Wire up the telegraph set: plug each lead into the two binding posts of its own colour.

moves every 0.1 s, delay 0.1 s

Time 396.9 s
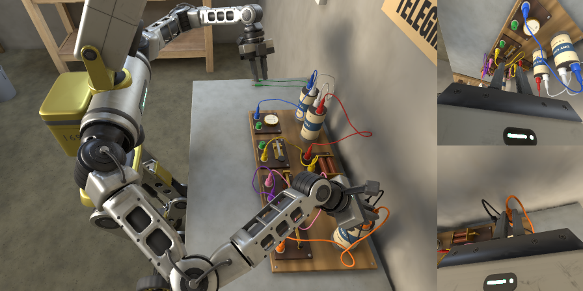C548 R593656331582558503504500400011e490639288 L537652460519587454592500539024e464622517

R497500502
R496500502
R496500502
R496500502
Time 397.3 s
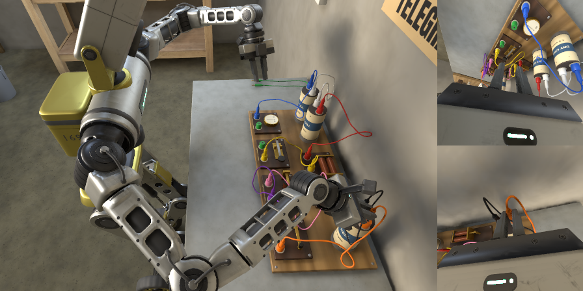C548 R591656332582558503504500400011e489639288 L537652460519587454592500539024e464622517

R497500502
R497500501
hold
R500498500
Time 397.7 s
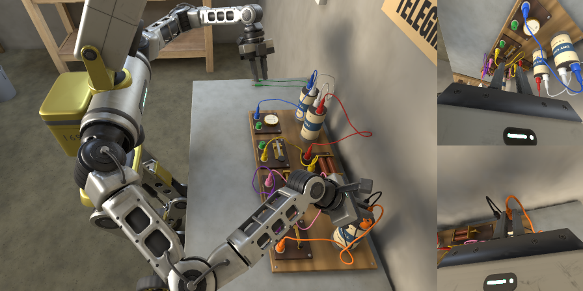C548 R590656332582558503504500400011e489639288 L537652460519587454592500539024e464622517

R504496499
R506495497
R506496496
R506498497
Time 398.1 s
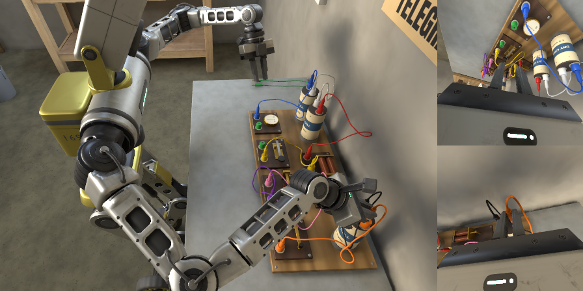C548 R592655331582558503504500400011e490638288 L537652460519587454592500539024e464622517

hold
R501500499
hold
hold
R500502500
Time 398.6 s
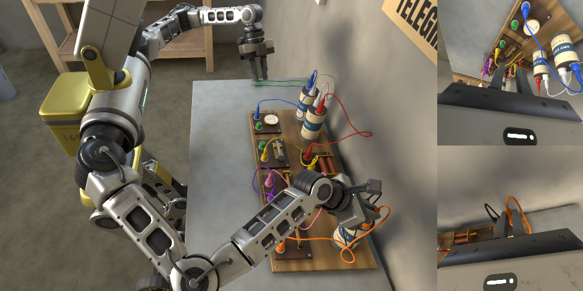C548 R593655330582558503504500400011e490638288 L537652460519587454592500539024e464622517

R500503500
R500504500
R500504500
R500505500
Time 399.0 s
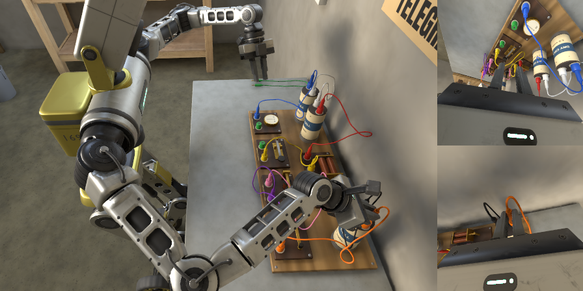C548 R593656330582558503504500400011e490638288 L537652460519587454592500539024e464622517

R500505500
R500504500
R500503500
hold
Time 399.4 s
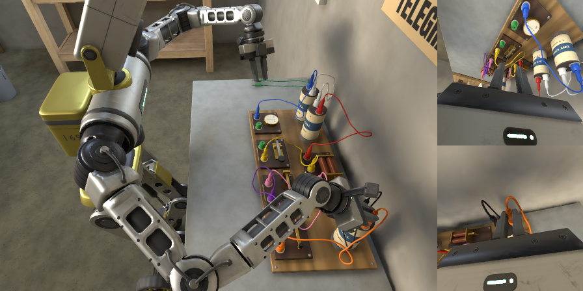C548 R593658330582557503504500400011e490639288 L537652460519587454592500539024e464622517

hold
hold
R500506500
R500511500
R500513500500500502500
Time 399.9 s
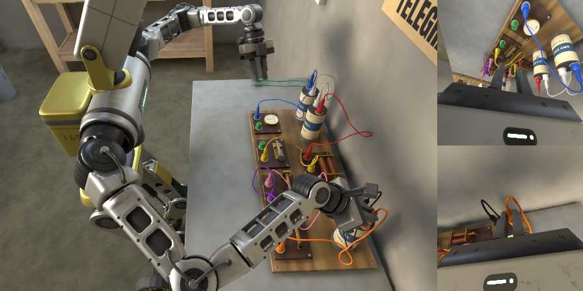C548 R593659331582557503504500400011e489640288 L537652460519587454592500539024e464622517

R499515500
R499519500500500503500
R499520500500500504500
R499520500
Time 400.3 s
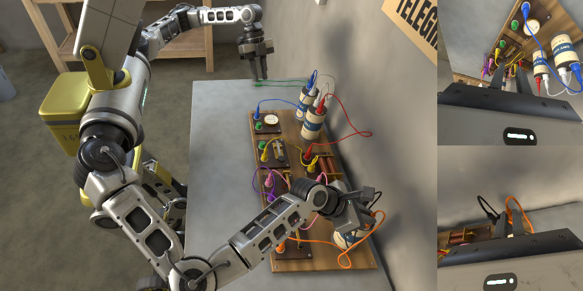C548 R593661331583556504504500400011e489640288 L537651460519587454592500539024e464621517

hold
hold
R500513500499500504500
R500506500
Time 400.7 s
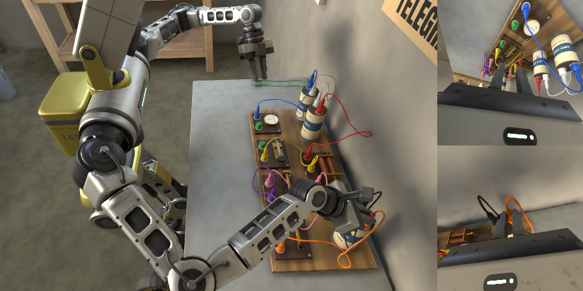C548 R593661331583556503504500400011e489641288 L537652460519587454592500539024e464622517

R500501500500500503500
R500498500
hold
R500498500500500500500
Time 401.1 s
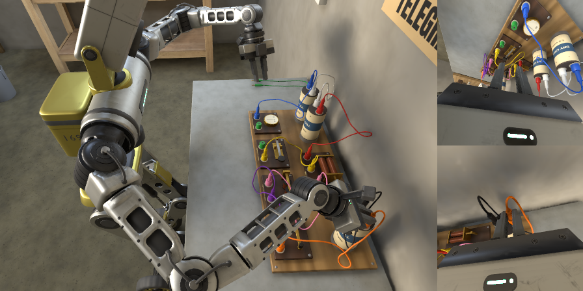C548 R593661331582558503504500400011e489640288 L537652460519587454592500539024e464622517

hold
hold
R500498500500500500513
hold
hold
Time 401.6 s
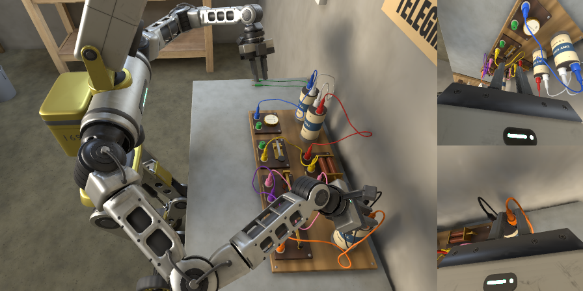C548 R593660330582558503504500400024e489640288 L537651460519587454592500539024e464622517

hold
R497497500
R492489500
R486478499
R481469499
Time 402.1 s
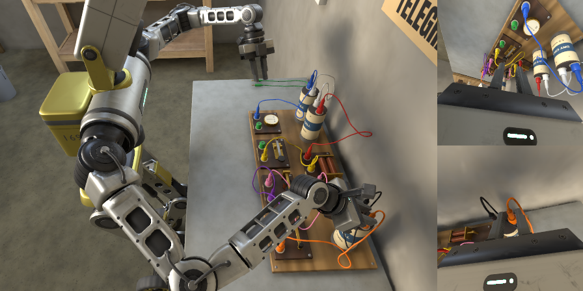C548 R591657331582558503504500400024e488638286 L537652460519587454592500539024e464622517

R480461499
R484454499
R490450499e505485500
R496452500
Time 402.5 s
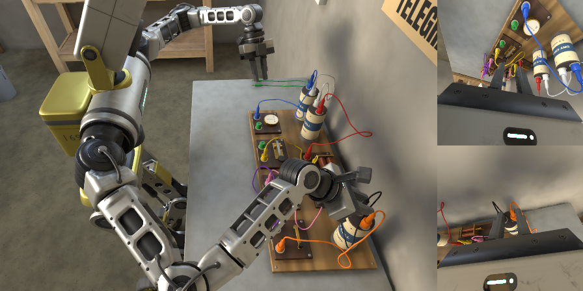C548 R583638330582557503504500400024e488631284 L537652460519587454592500539024e464622517

R499460501
R500469500
R500481500
hold
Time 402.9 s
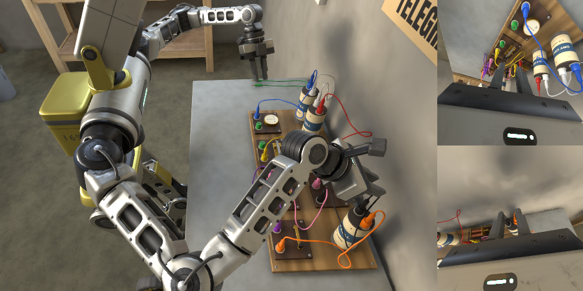C548 R582622330582558503504500400024e491625286 L537652460519587454592500539024e464622517

R501499500
hold
hold
hold
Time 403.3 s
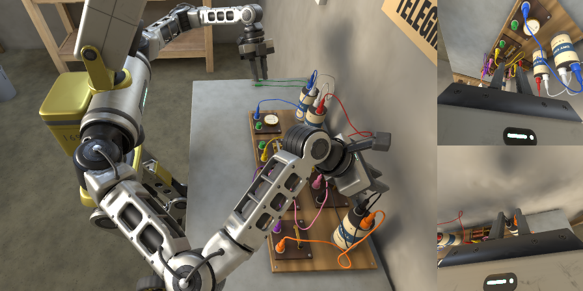C548 R583621330582558503504500400024e491625286 L537652460519587454592500539024e464622517

B501500500
B502500500
B504500500
B505500500
B506500500
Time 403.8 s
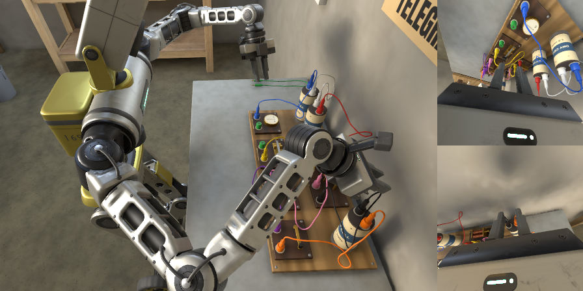C548 R584621330582558503504500400024e493625286 L539652460519587454592500539024e466622517

B506500500
B507500500
B508500500
B509500500
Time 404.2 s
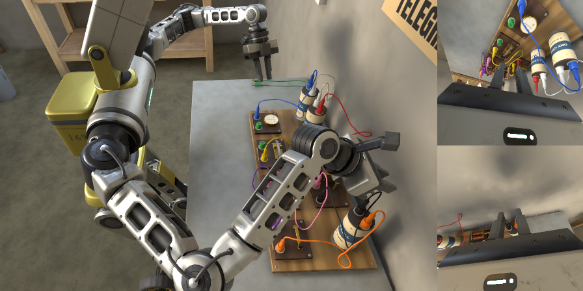C548 R587621330582558503504500400024e496625286 L542652460519587454592500539024e469622517

B510500500
B510500500
B510500500
B510500500
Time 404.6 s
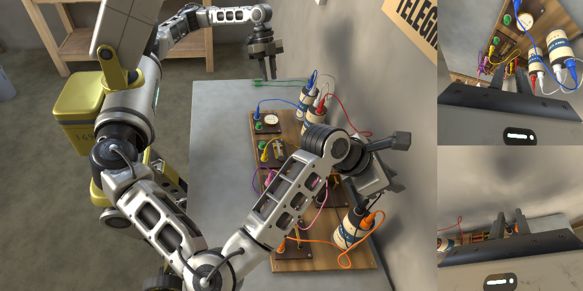C548 R591621330582558503504500400024e500625286 L546652460519587454592500539024e473622517

B511500500
B511500500
B510500500
B509500500
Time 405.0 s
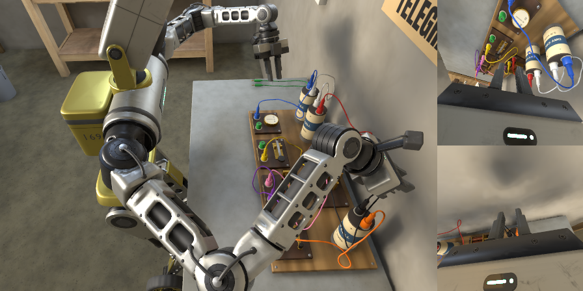C548 R596621331582558503504500400024e505625287 L551652460519587454592500539024e478622517

B509500500
B509500500
B509500500
B508500500
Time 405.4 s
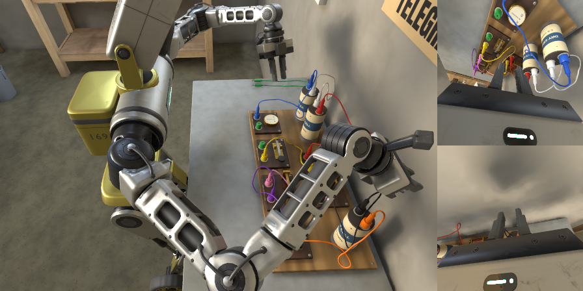C548 R600621331582558503504500400024e509625287 L555652460519587454592500539024e482622517

B506500500
B505500500
B504500500
B503500500
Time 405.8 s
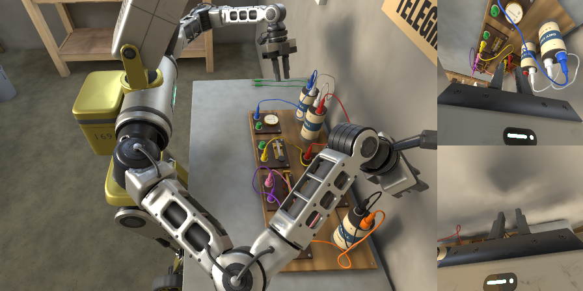C548 R602621331582558503504500400024e511625287 L557652461519587454592500539024e484622517

B502500500
hold
hold
hold
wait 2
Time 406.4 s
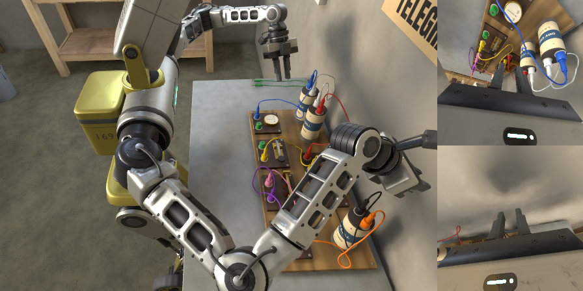C548 R603621331582558503504500400024e512625287 L558652461519587454592500539024e485622518

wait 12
L500496504500503500500
L499492508501506499500
L499495514502512498500
L498502520503518498500
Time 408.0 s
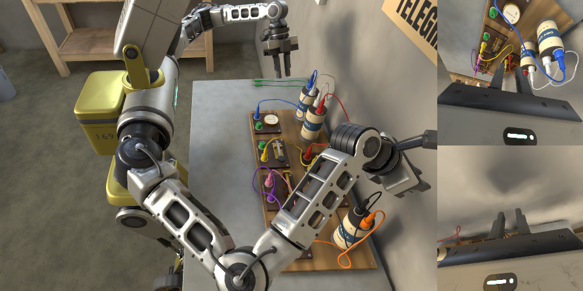C548 R603621331582558503504500400024e512625287 L557650464516587453596498529024e485621517

L498509526504522498500
L497512529504524497500
L497514532504525497500
L497516534504525497500
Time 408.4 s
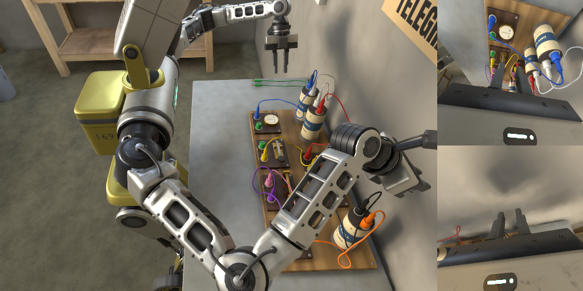C548 R603621331582558503504500400024e512625287 L556654477503589455600494494024e486622517

L497518534504525497500
L496518535505525497500
L496517536505524497500
L497517536504524497500
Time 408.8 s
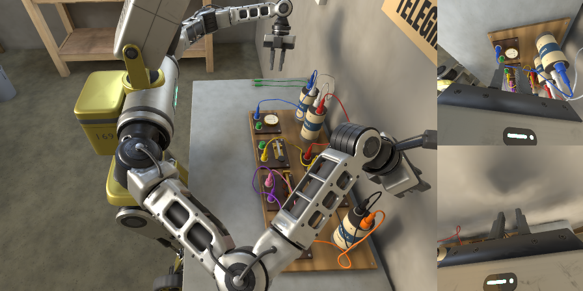C548 R603621331582558503504500400024e512625287 L554662492492592462590491458024e488623516

L497518536504525497500
L497519536505525497500
L497518536505524496500
L497517536504524496500
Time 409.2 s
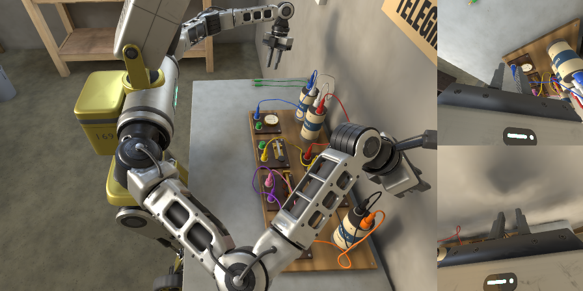C548 R603621331582558503504500400024e512625287 L553670508484595472569491428024e490625514

L497518536504524497500e505499497
L497518536505525497500e505497498
L497518536505526497500
L497518536504526496500
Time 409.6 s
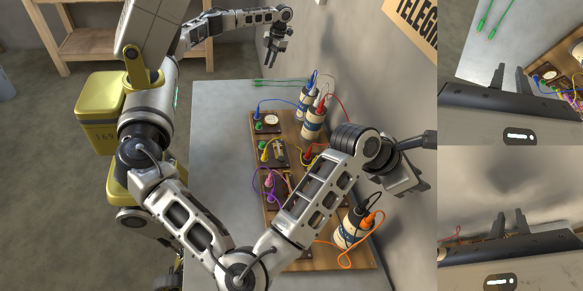C548 R603621331582558503504500400024e512626287 L551678524480597485537494407024e493624513

L497520536504526496500
L497522534505526497500
L497525527504522497500
L497527521503517498500
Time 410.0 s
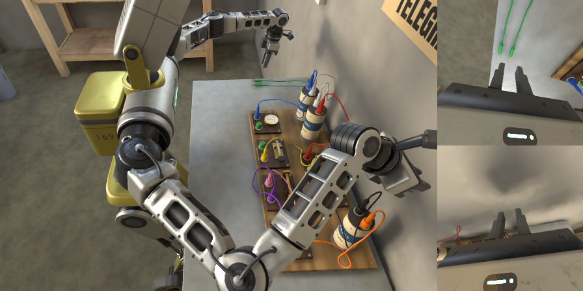C548 R603621331582558503504500400024e512625287 L550688538482598498501498400024e493627512

L497525514502509499500
L499521506
L500512501
hold
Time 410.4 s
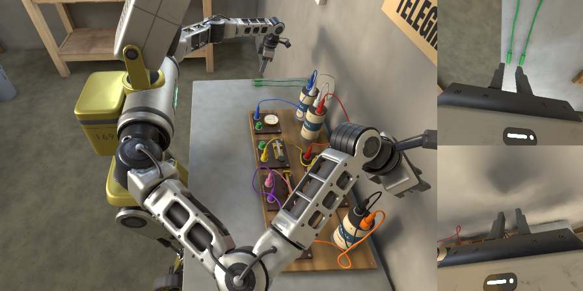C548 R603621331582558503504500400024e512626287 L549696542482598501493500400024e494630511

L500500500
hold
L500501500
L498510501500498500500
L496519502500496500500
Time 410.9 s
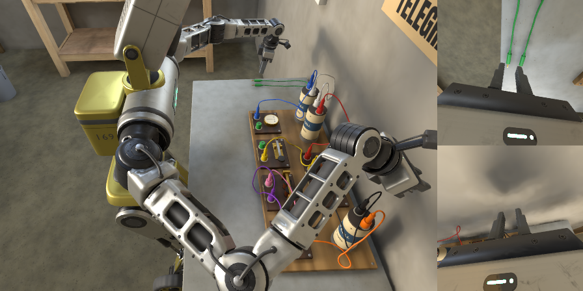C548 R603621331582558503504500400024e512626287 L548698542483598501494500400024e494631511

L495523502500495500500
L496523501500495500500
L497521501
L498518501
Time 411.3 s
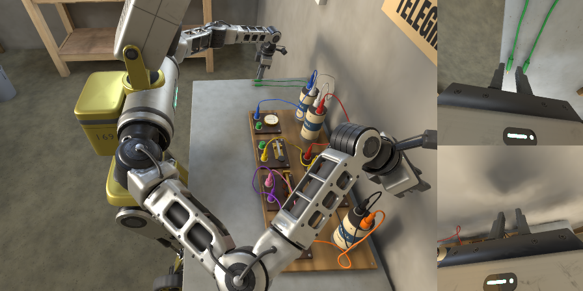C548 R603621331582558503504500400024e512626287 L547708543482598500500500400024e495635509

L499514500
L499509500
L500504500
hold
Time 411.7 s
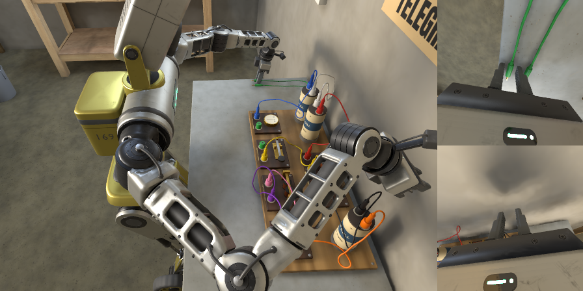C548 R603621331582558503504500400024e512625287 L546712543482598500500500400024e497638507

hold
L500500500500500500476
hold
hold
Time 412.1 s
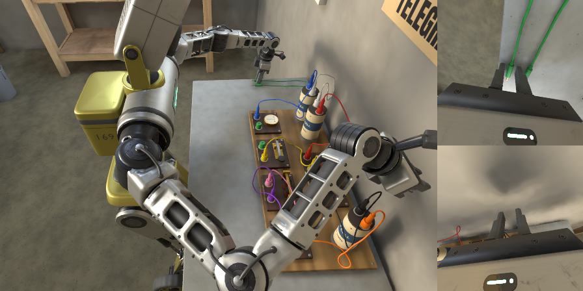C548 R603621331582558503504500400024e512626287 L546712543482598500500500400010e497638507

hold
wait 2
L499493500
L498485499
L496478495500500498500
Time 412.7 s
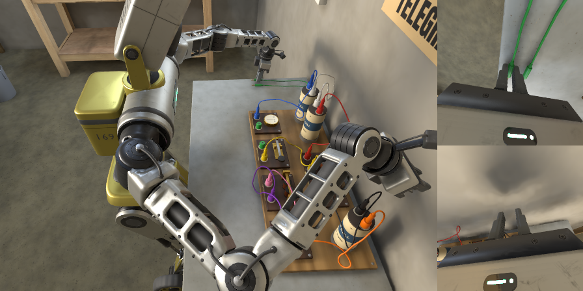C548 R603621331582558503504500400024e512626287 L546709543482598500500500400010e494636509

L493476491500500497500e471483521
L487478486499501495500
L484482481499501492500
L479486476499501490500
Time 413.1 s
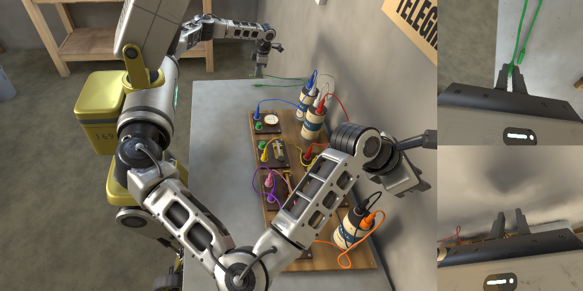C548 R603621331582558503504500400024e512625287 L541700537491600501499501400010e478629519

L476487471499501488500
L473488468499501487500
L471488465499501486500
L470488463499501485500
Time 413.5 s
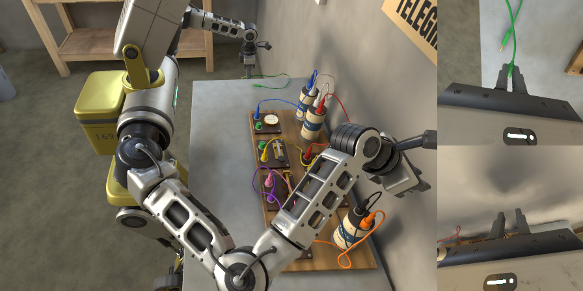C548 R603621331582558503504500400024e512625287 L530694524510599501498501400010e455618524

L469488462499502484500
L468487462498502482500e450468490
L469487463498502479500e447470485
L476489469498502478500
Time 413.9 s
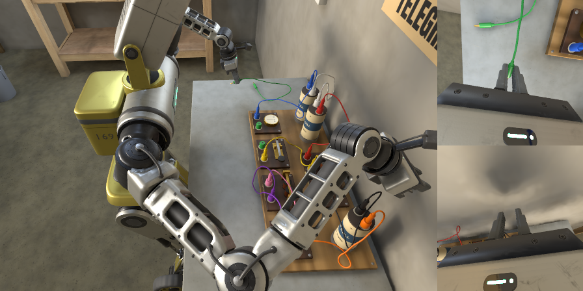C548 R603621331582558503504500400024e512625287 L516689508537593500496501400010e433604520

L484492475498503478500
L492495482498502480500
L498496485498502481500
L504497486498502482500
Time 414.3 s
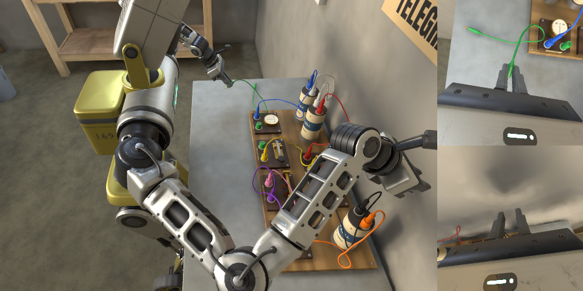C548 R603621331582558503504500400024e512625287 L511686499564577496493500400010e418603514

L508497484499502482500
L513497479499502483500
L516496474498502484500
L513497479499501488500
